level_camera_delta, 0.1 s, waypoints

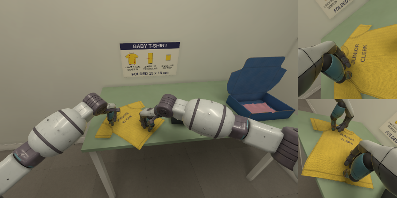R -8 579 534, 0 100 0, -65 0 76, 13, tips 22 42 153, 30 77 155, 6 75 154. L -227 579 587, 0 100 0, 2 0 -100, 13, tips 22 -41 153, 30 -74 155, 6 -74 154. Base. Head -5 35. Camera 1381, 0 57 82, 100 0 0

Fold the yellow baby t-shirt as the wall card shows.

R504501497499489500501t500500500i500500500m500500499 L501501474499489500501t500501500i500500500m500499499 B500499500 E498501
